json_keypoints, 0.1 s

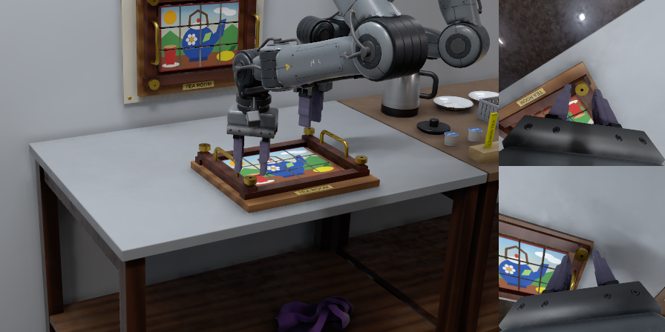R 221 -107 85, 0 0 -100, 14 -99 0, 41. L 120 228 84, 0 0 -100, 87 50 0, 40. Base. Camera -885 1431 707, 60 -71 -37, -76 -65 3
{"right": {"points": [221.7, -107.1, 204.8, 217.3, -76.8, 84.9, 225.6, -136.9, 84.8]}, "left": {"points": [119.5, 228.2, 204.5, 146.1, 242.9, 84.5, 93.8, 212.8, 84.4]}, "base": [0.0, 0.0, 0.000]}

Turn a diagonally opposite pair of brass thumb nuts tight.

{"right": {"points": [221.7, -107.1, 198.8, 217.3, -76.8, 78.9, 225.6, -136.9, 78.8]}, "left": {"points": [119.5, 228.2, 198.5, 146.1, 242.9, 78.5, 93.8, 212.8, 78.4]}, "base": [-0.1, 0.0, 0.000]}
